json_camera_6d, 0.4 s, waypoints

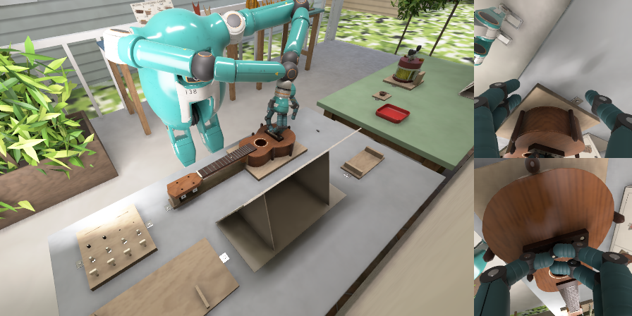R 144 -105 937, -17 88 45, 45 47 -76, 0, tips 0 -8 129, 12 8 130, -12 3 129. L 209 -200 1067, -5 89 46, 95 18 -24, 89, tips 0 54 145, 12 -53 147, -12 -53 147. Base. Camera 646, -3 -73 -68
{"right": {"position": [0.144, -0.105, 0.937], "rotation": [0.878, -0.067, 0.473, 0.445, 0.475, -0.759], "gripper": 0.000, "thumb": [0.000, -0.008, 0.129], "index": [0.012, 0.008, 0.130], "middle": [-0.012, 0.003, 0.129]}, "left": {"position": [0.209, -0.200, 1.067], "rotation": [0.298, -0.425, 0.855, 0.953, 0.182, -0.242], "gripper": 0.089, "thumb": [0.000, 0.054, 0.145], "index": [0.012, -0.053, 0.147], "middle": [-0.012, -0.053, 0.147]}, "base": [0.000, 0.000, 0.000]}

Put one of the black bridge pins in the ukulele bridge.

{"right": {"position": [0.142, -0.104, 0.940], "rotation": [0.934, 0.044, 0.354, 0.282, 0.517, -0.808], "gripper": 0.000, "thumb": [0.000, -0.004, 0.128], "index": [0.012, 0.001, 0.127], "middle": [-0.012, 0.002, 0.129]}, "left": {"position": [0.209, -0.200, 1.067], "rotation": [0.298, -0.425, 0.855, 0.953, 0.182, -0.241], "gripper": 0.089, "thumb": [0.000, 0.054, 0.145], "index": [0.012, -0.053, 0.147], "middle": [-0.012, -0.053, 0.147]}, "base": [0.000, 0.000, 0.000]}
